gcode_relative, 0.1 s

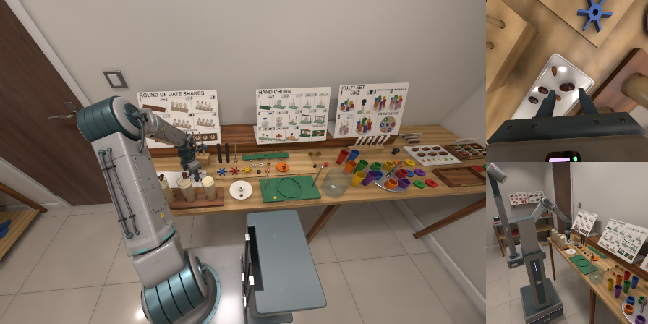R 124 -506 51, -1 1 -100, -63 77 1, 44. Base. Head -95 47. Camera -83 70 736, -6 -69 -73, -100 8 0

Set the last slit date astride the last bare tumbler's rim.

G91 G1 X-0.1 Y-0.2 Z-6.3
